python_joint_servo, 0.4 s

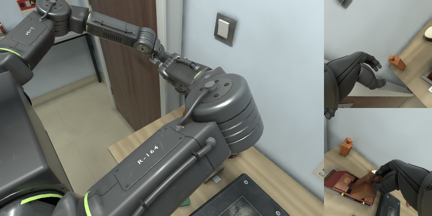R joints 107 4 -118 86 78 -69 92, 552 34 1012, -13 -7 -99, 98 -14 -11, 9, tips 12 29 104, 20 50 105, 5 51 105, -9 36 47, -19 35 42. L joints 105 48 -123 90 74 -38 45, 622 251 992, 0 0 -100, -99 17 0, 30, tips 12 -18 104, 20 -61 105, 5 -61 105, -8 -34 56, -18 -32 50. Torso joints 770. Base. Camera 170 -336 1550, 40 58 -71, 81 -59 -3
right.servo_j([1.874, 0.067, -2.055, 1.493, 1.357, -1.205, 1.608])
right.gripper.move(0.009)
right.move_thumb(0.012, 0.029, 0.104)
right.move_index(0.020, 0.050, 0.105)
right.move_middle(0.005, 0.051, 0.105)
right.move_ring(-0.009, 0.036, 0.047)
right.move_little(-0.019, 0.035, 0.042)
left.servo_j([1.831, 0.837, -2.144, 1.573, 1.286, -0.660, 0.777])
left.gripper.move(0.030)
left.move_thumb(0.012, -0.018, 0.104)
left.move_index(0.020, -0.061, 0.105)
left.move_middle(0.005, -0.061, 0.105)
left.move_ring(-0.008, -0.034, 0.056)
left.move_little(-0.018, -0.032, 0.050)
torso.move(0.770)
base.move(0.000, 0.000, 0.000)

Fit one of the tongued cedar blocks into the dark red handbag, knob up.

right.servo_j([1.884, 0.068, -2.093, 1.576, 1.218, -1.186, 1.752])
right.gripper.move(0.000)
right.move_thumb(0.013, 0.039, 0.101)
right.move_index(0.019, 0.046, 0.103)
right.move_middle(0.005, 0.045, 0.102)
right.move_ring(-0.009, 0.036, 0.046)
right.move_little(-0.018, 0.035, 0.042)
left.servo_j([1.832, 0.837, -2.144, 1.575, 1.284, -0.661, 0.779])
left.move_thumb(0.013, -0.019, 0.104)
left.move_ring(-0.008, -0.034, 0.055)
left.move_little(-0.017, -0.032, 0.050)
